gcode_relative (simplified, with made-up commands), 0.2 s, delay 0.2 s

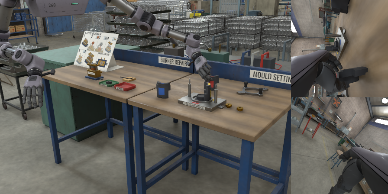R 283 -264 92, 27 -14 -95, 87 -40 30, 96, tips 15 -12 123, 26 105 124, 5 106 125, -16 106 122, -40 102 103. L 504 648 73, 64 35 -68, -49 87 -1, 37, tips 15 -21 124, 23 -73 125, 5 -73 126, -11 -40 66, -27 -38 59. Base. Camera 1571 -643 552, -75 57 -33, 62 79 -4

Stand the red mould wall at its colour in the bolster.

G4 P0
